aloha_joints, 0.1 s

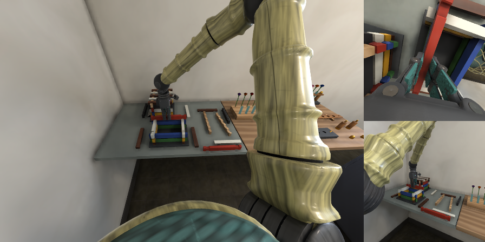R joints 140 23 22 107 135 49 -29, 722 -222 125, -2 -3 -100, -91 41 0, 16. Torso joints 545. Base. Head -26 41. Camera 126 -38 621, 68 -33 -66, -44 -90 0
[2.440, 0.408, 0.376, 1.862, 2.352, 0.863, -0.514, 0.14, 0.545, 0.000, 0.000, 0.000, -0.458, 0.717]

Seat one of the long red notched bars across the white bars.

[2.433, 0.401, 0.373, 1.861, 2.349, 0.861, -0.508, 0.08, 0.544, 0.000, 0.000, 0.000, -0.457, 0.717]
